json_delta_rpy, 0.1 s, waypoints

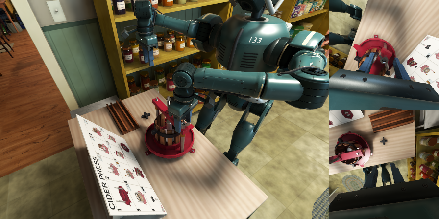R 400 -267 1093, -1 0 -100, -18 -98 0, 37. L 492 37 975, -2 0 -100, 99 13 -2, 54. Base. Camera 828 327 1438, -49 -57 -66, -74 67 -4

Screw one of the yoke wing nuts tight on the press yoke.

{"right": {"position": {"x": 0.7, "y": -0.1, "z": -0.1}, "rotation": {"roll": 0.5, "pitch": -0.3, "yaw": 0.3}}, "left": {"position": {"x": -0.2, "y": -0.1, "z": 0.3}, "rotation": {"roll": 0.1, "pitch": 0.1, "yaw": 29.8}}, "base": {"forward": 0.5, "left": 0.3, "turn_left": 0.0}}
